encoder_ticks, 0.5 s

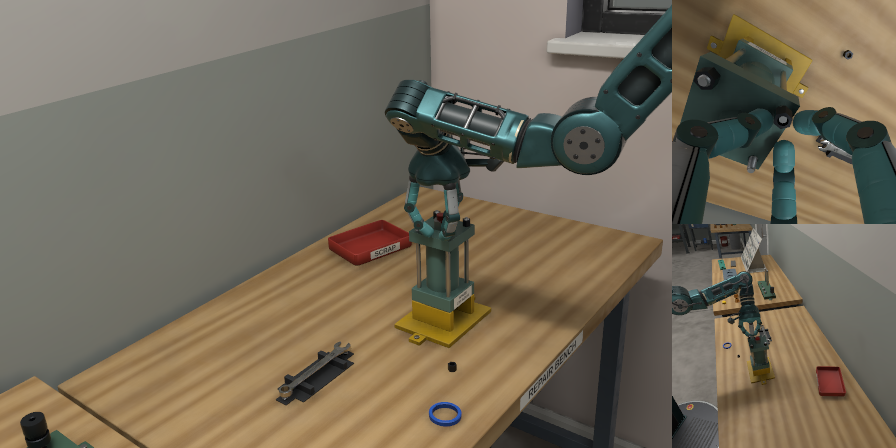R joints -42 28 75 -41 -109 -88, 449 241 209, 0 0 -100, -48 88 0, 20, tips 0 -19 153, 15 9 152, -16 9 152. Torso joints 845. Base. Camera -562 748 729, 87 -28 -41, -33 -94 -7
1566,2368,2898,1579,813,1046,20,0,-19,153,15,9,152,-16,9,152,845,0,0,2048

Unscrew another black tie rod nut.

1589,2339,2948,1575,812,1014,19,0,-17,152,16,9,153,-15,9,152,845,0,0,2049
